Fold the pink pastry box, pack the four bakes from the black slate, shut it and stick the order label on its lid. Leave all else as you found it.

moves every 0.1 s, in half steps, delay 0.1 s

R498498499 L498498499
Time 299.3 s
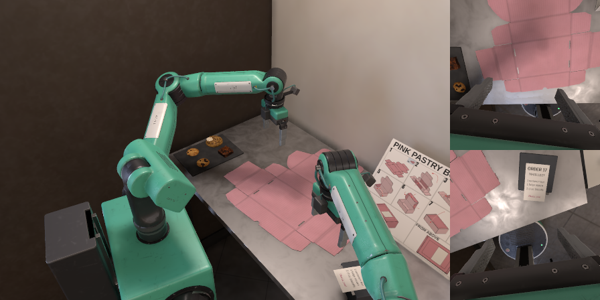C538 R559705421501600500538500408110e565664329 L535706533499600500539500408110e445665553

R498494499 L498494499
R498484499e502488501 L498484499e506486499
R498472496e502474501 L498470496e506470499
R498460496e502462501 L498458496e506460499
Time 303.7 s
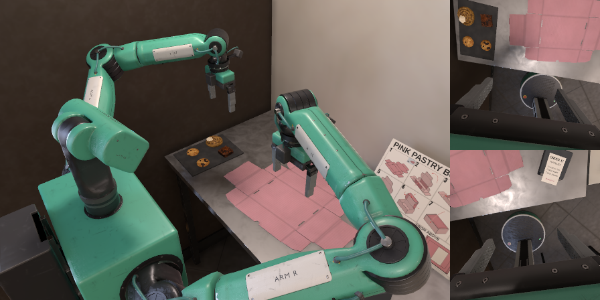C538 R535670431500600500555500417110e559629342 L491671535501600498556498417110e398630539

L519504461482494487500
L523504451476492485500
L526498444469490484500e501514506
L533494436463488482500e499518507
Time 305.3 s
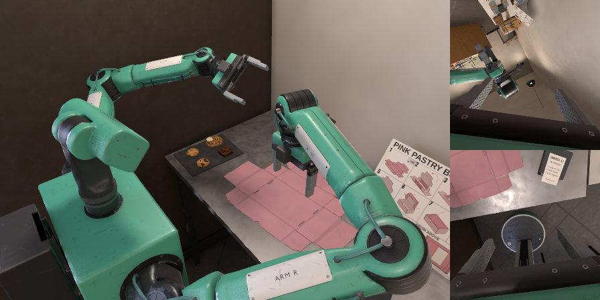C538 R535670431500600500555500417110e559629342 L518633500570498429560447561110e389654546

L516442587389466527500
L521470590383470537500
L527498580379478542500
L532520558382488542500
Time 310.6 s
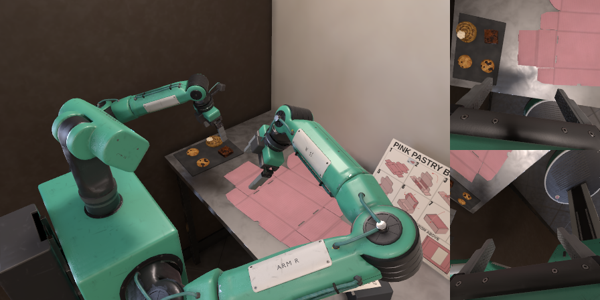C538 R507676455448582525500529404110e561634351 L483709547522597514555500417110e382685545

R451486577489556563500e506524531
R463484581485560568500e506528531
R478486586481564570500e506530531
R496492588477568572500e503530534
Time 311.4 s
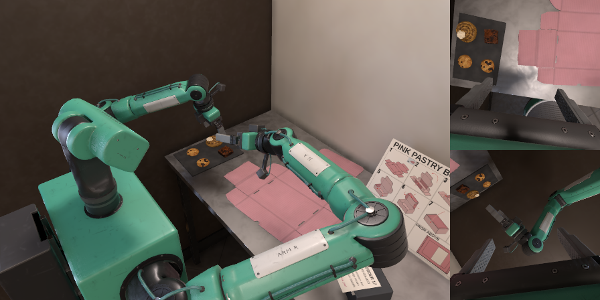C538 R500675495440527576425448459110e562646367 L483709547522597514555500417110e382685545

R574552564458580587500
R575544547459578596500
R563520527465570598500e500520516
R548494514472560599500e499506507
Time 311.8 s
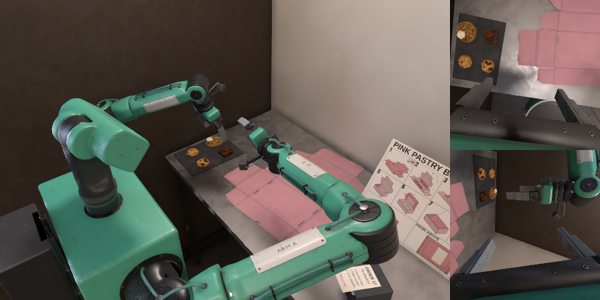C538 R514684508470524592462408511110e562651371 L483710547522597514555500417110e382685545

R536476504479554597500e499504504
R530472499483548595500e500502500
R527472496484546594500e500500500
R526478493485546592500e500500500
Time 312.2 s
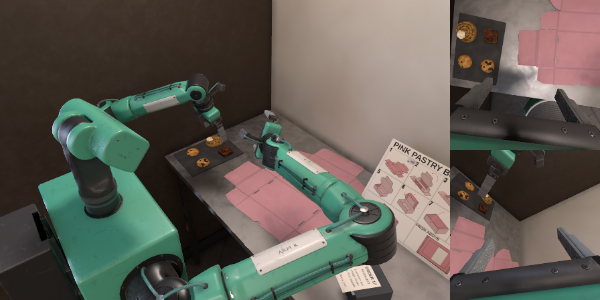C538 R522681510491527596542414528110e562651372 L483709547522597514555500417110e382685545

R526488488485546589500e501502498
R528502482482552587500e501502498
R536524473476560582500e499504504
R538548461469562571500e499508507
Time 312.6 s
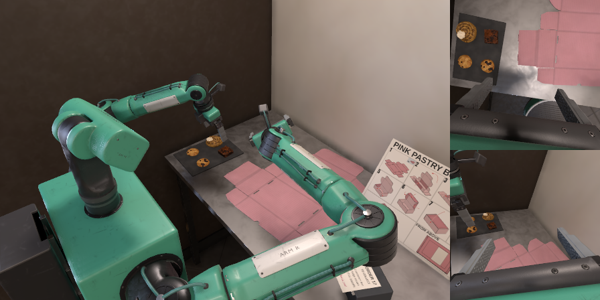C538 R530680507507540591596474505110e562652371 L483710547522597514555500417110e382685545

R534564453465560557500
R528566445463554544500
R519562440463548534500
R510556435463544529500e498510512
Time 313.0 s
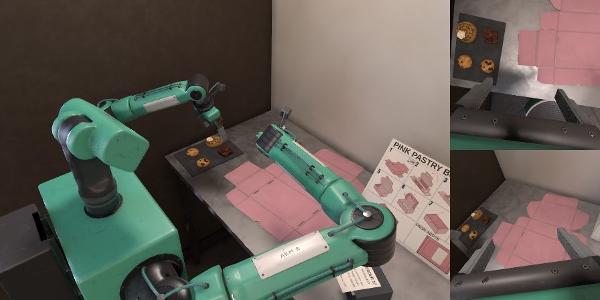C538 R536692498520565574594508468110e562653372 L483709547522597514555500417110e382685545

R504548433464542525500e499514510
R500540435468538520500e498512512
R496532439470532517500e499508507
R493526442472528515500e498506509
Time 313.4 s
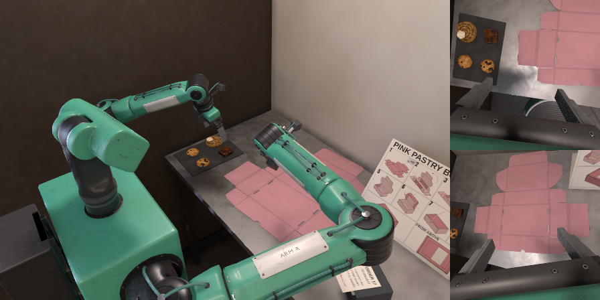C538 R538704483525587543575512434110e562655374 L483710547522597514555500417110e382685545

R492520447474526512500e498506509
R493514455479522509500e499508507
R494508461482516506500e499508507
R494506466485512506500
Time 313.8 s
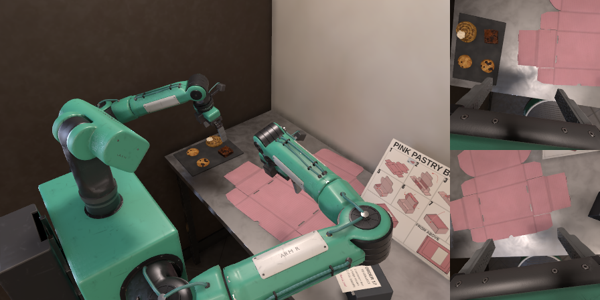C538 R537708474523594525562506421110e562656375 L483709547522597514555500417110e382685545

R495504475489510504500
R497500485493506502500
hold
R498498496
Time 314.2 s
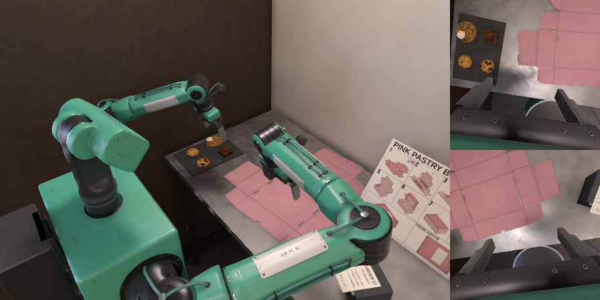C538 R536710468521597514555500417110e562656375 L483709547522597514555500417110e382685545

hold
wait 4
R499496494
hold
hold
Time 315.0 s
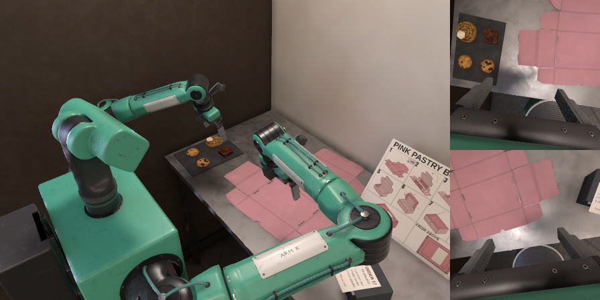C538 R536709468522597514556500417110e562656375 L483709547522597514555500417110e382685545

hold
R513508500501500498460 L510508503501500498460
R529522506503498497460 L524524512503498497460
R552538515504498495460 L542544522505496494460
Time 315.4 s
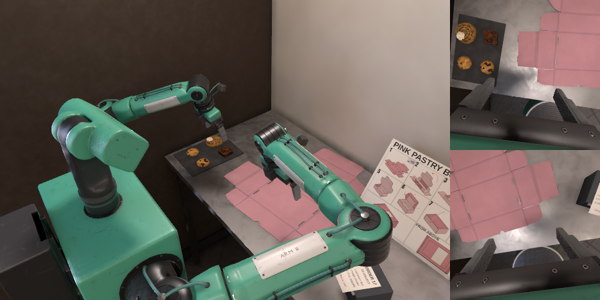C538 R539712469523596515556500417084e562658374 L485712549523596515556500417082e384686545

R571550521505496494460 L557558532506496492460
R580558523506496492460 L563564537506494492460
R581558521506496492460e504534495 L563566537508494491460
R581556521506494492474e502532501 L564566535509496489476
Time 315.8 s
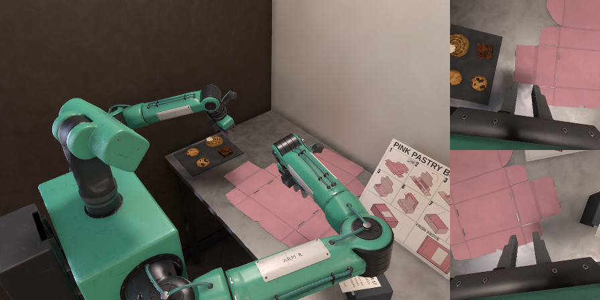C538 R555724475526594519558500419005e563665373 L499726557527594520559500419003e392693545

R580556523506494492500e500534503 L563566537509496489500
R580558523508496491500 L564566538508494491500
R580558523508496491500 L564568538508494491500
R582556524506496492500 L566566537508494491500
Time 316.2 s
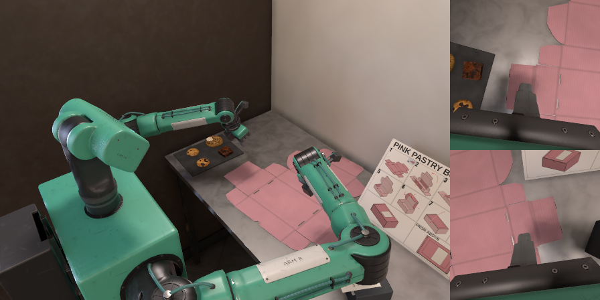C538 R571735480531592524561501421000e563671374 L511740565532591526562500422000e399699544

R582556524506496492500 L563566537508494491500
R580556523508494491500e489538525 L560568534508494491500
R579556524508494491500e486536530 L551568530506496492500
R574558523506496492500 L531566518505498494500
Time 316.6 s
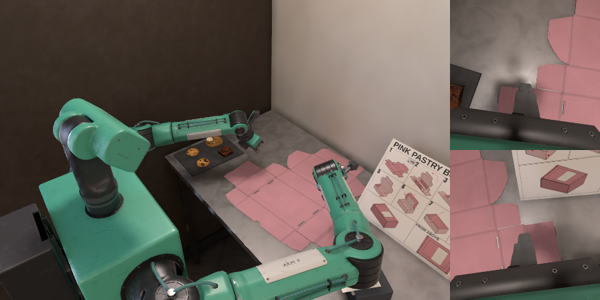C538 R592750486535589530564500423000e561681379 L526757574536588532565500424000e413708539

R564562517505496494500 L512562507e522522487
R541562511505498494500 L500554500e513518490
R517562504 L500542497
R503556500 L500534497
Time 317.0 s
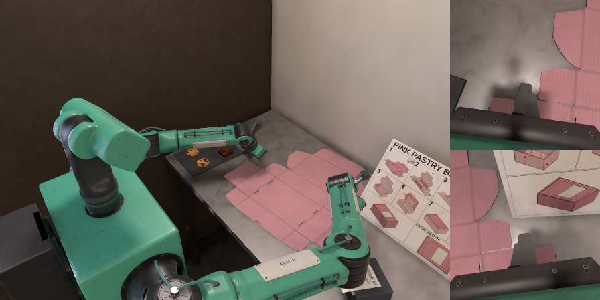C538 R601763489537587532565500424000e558688383 L528769575537587533566500425000e415712537

R498546499 L500526497
R497536497 L500514497
R497526497
R498514499
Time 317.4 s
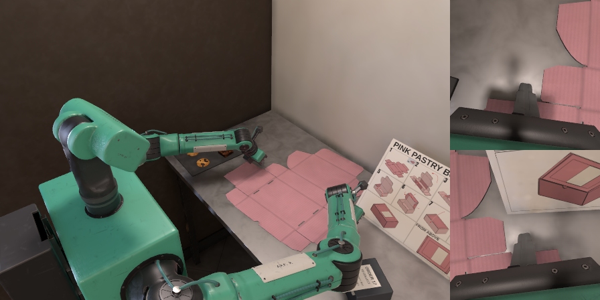C538 R602773489538587533565500424000e555695385 L528773575538586533566500425000e416714536

hold
hold
R487506503 L492502491
R476506504 L484504484
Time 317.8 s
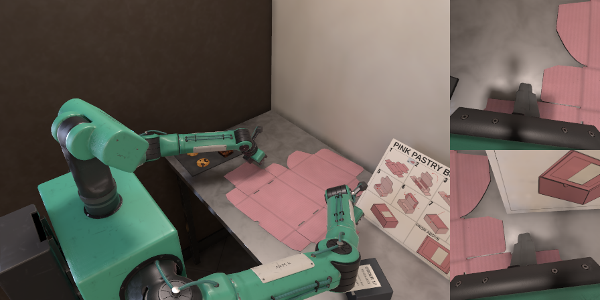C538 R601773489539586533565500424000e555696386 L528773574538586533566500425000e416714536

R464506499e502496501 L480504480
R458506488 L475504479
R446506481 L464504480499502502500
R435506475499504504500 L453504484499504502500
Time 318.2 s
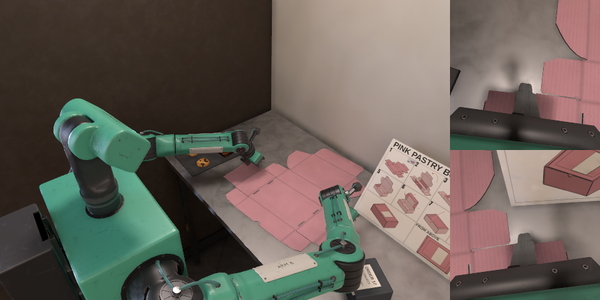C538 R594773488539586533565500424000e557694383 L523773571539586534565500424000e410715537

R429506472497506503500 L451504487499506502500
R429506472497504503500 L449504489499506504500
R431506473497504503500e505500488 L449504489499506504500
R434506473499506504500e503500490 L451504487499506502500
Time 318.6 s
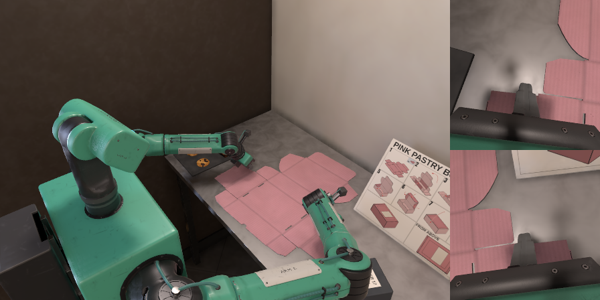C538 R581773483541586532562499422000e559693378 L513773569540586532562500422000e399713538

R431506473499506504500e502504491 L451504487499506502500
R431506473497506503500e501506493 L451504487
R429506472497504503500e500508497 L451504487499504502500
R432506472497504503500e499510494 L451504487499506502500
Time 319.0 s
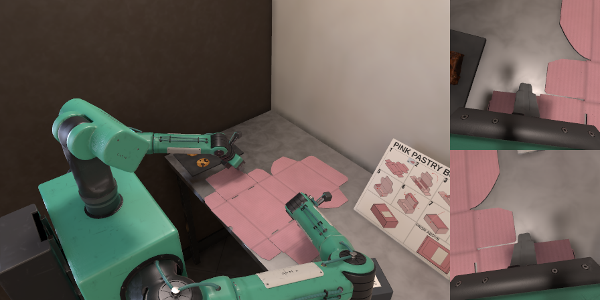C538 R567773478542586530559500419000e560694375 L504773567541586530559500419000e389710539

R434506473497506503500e498508499 L449502486500506503500
R437506476 L455502486500506503500
R457506483497502503500 L471502491
hold
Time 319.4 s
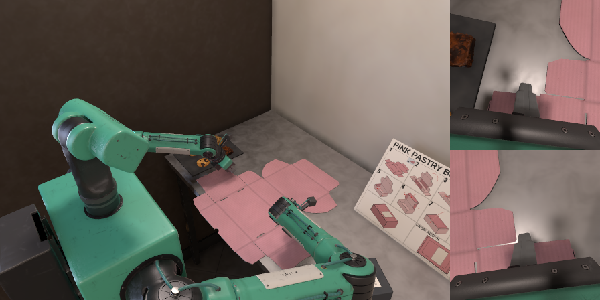C538 R556773474543586528556500417000e560695375 L495773565542586529556500417000e381707539

hold
hold
R502492491 L498486496499500502535
R506476487499502504500 L499468494e502482507
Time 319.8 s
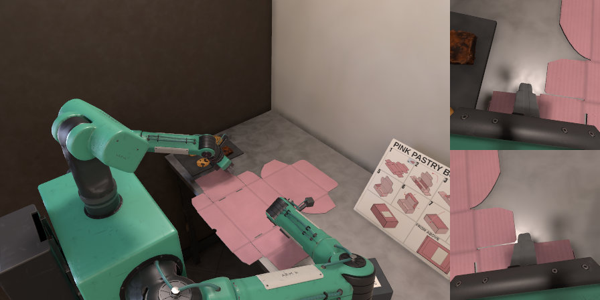C538 R556773473542586528556499417000e560695374 L495773565542586528556500417004e381706539

R509454489502510507500 L499442486506504499500
R508448494504516511500 L493428474514508499500
R506464502503522515500 L481448463523512498500
R500484513503528518500e493500520 L475474458527518496500
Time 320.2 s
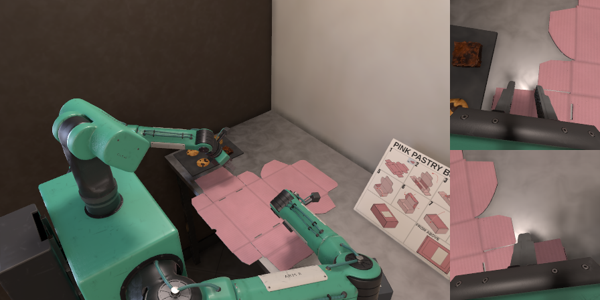C538 R557764473538589525546505411000e562691372 L493761560544583534551508414035e376700540

R496496520502530520500 L472492456528520497500
R495500522505528519500 L473496454531520497500
R493502520505528519500 L473496451529520496500
R495500519505530519500 L473494451529520496500
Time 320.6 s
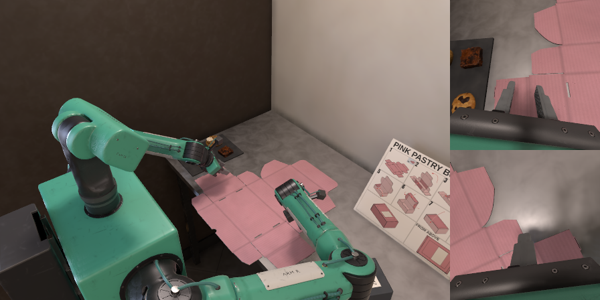C538 R557764478529594520524513404000e559694377 L487760551552573544538526411035e368698539

R493500520505530519500 L472494453529520496500
R493502520505528519500 L472494453529518496500
R492500522505528519500 L473494451531518497500
R492500522505528519500 L473494451531520497500
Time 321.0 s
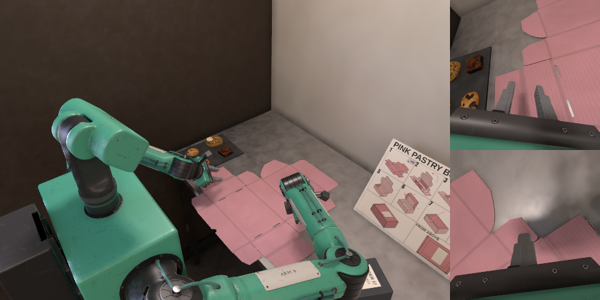C538 R555764483518597517500518402000e557698381 L481759540560561552526546415035e362697537

R492502522503528518500e485510527 L473494451529520496500
R492500522503528518500e485508527 L473494451529518496500
R494498523506530518500e486510523 L472494453531518497500
R492500522506530518500 L473494451531520497500
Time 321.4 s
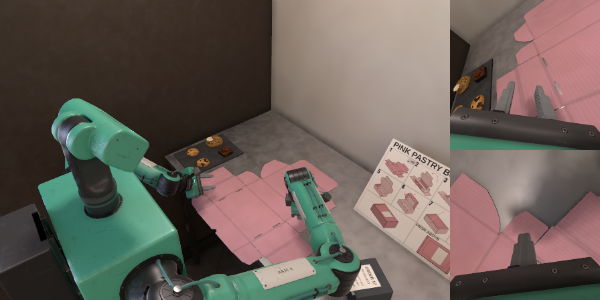C538 R554765488509598517478518404000e555699385 L475759531568549554517562423035e358697535

R493500520505528519500 L474494450529520496500
R495500522505528519500 L473494448529520496500
R494500523505528519500 L473494448529520496500
R494498523505528519500 L473494448529520496500
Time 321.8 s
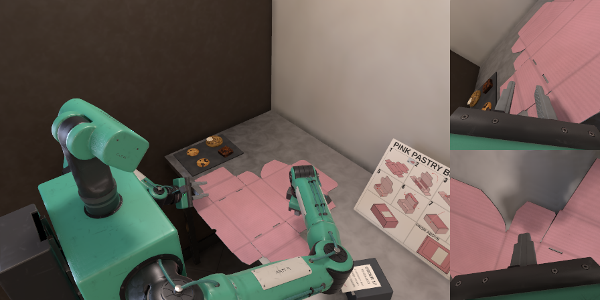C538 R552765494497598519452516413000e551703390 L468758519579533552507579439035e354697533

R492498525505530519500 L471494450529518496500
R494500523503530518500 L473494448532518496500
R494500523503528518500 L473496448532520496500
R494498523506528518500 L474500450529520496500
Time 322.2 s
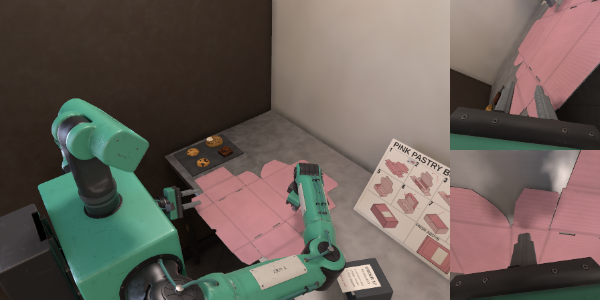C538 R551765500487596523433509427000e547705394 L462758508587519546502591459035e351698531

R494504523506530518500 L480508452529518496500
R494510523505528519500 L486518454529520496500
R496520517504520514500 L493532458529520496500e511532493
R497530510504514508500 L501546462531520497500e516542493
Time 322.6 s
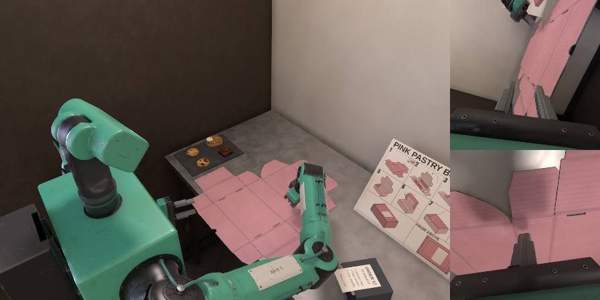C538 R550768505480593530419501442000e544709397 L459762499593507536500598480035e351703529

R497532503 L514558468530518499500e522552490
R498528499 L525560476525516498500
R500516497500500500500 L542538491517512498500
L557516503508506499500
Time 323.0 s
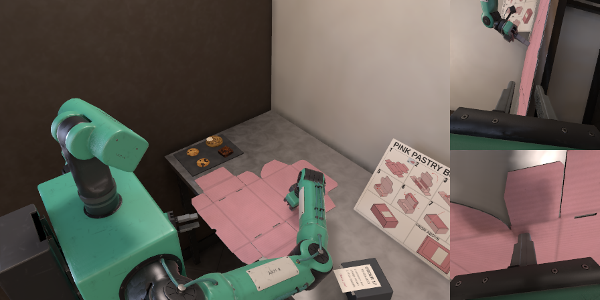C538 R550772506479593532417500444000e542711398 L464773494597500525500600499035e356714527

L563504511
R498514496 L561500514
L545500512
L529498506
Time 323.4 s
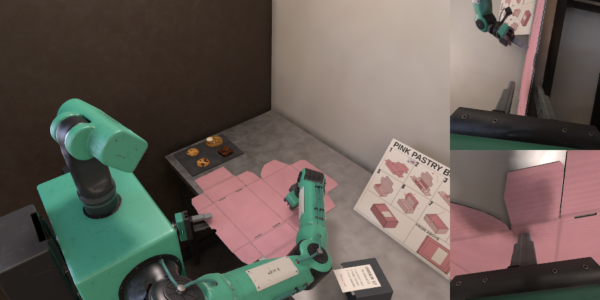C538 R550772506479592532417500444000e542711398 L477774497597499524501600500035e362719527

L513498503
L504498501
hold
hold
hold
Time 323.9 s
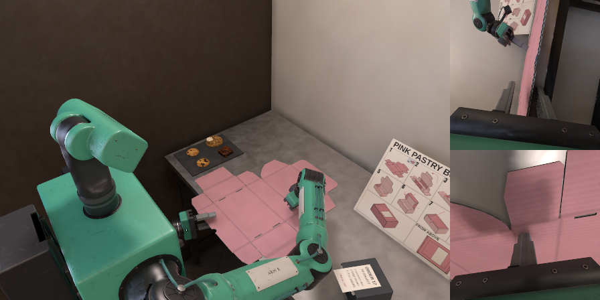C538 R550772506479593532417500444000e542711398 L479774498597500524500600500035e363720527

hold
L500500500
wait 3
L500500500500500500465
hold
hold
L500498497
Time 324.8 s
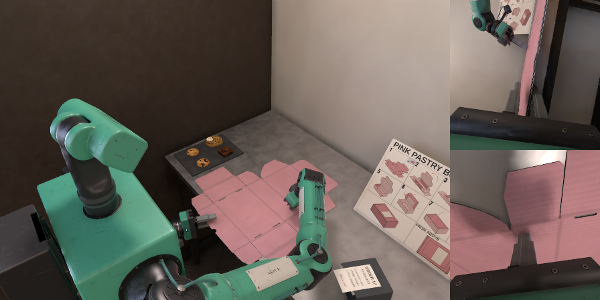C538 R550772506479593532417500444000e542711398 L479774498597500524500600500002e363720527

hold
hold
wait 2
L501492498497500503500
L501484498495500506500
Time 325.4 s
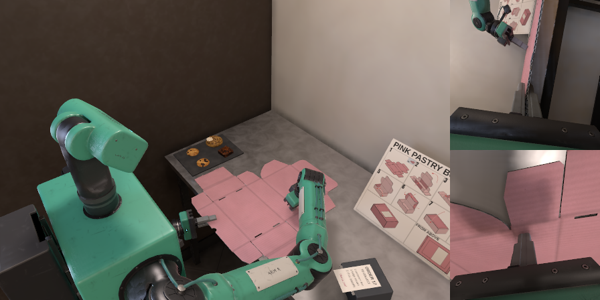C538 R550772506479593532417500444000e542711398 L479774498597500524500600500002e362719527

L504468501491500514500
L506452502485500521500
L510442506483500527500
L512440507481498529500
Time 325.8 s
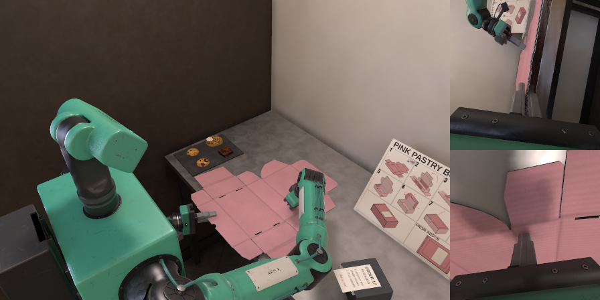C538 R550772506479593532417500444000e542711398 L479768498596513524489599492002e360713530

L515440510481498529500
L521442512481498529500
L524444515481498529500
L527446517481498529500
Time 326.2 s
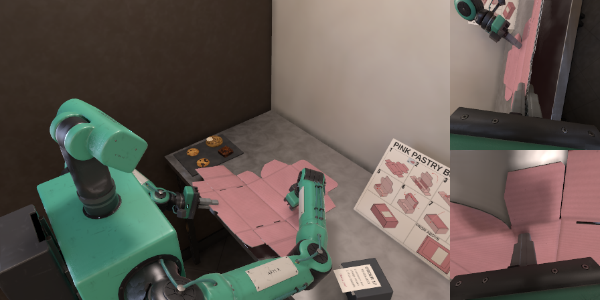C538 R550772506479592532417500444000e542711398 L482754500590540519465590476002e360697536

L529450519483498530500e528458523
L533452520483498530500
L536454522483498530500
L536458525483498530500
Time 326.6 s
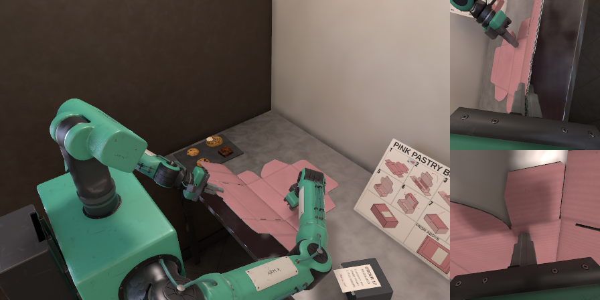C538 R550772506479592532417500444000e542711398 L487744503580559512448578465002e364690539

R498514496 L539462528483498530500
L542464530483496530500
L545466530483496530500
L547470531482496531500
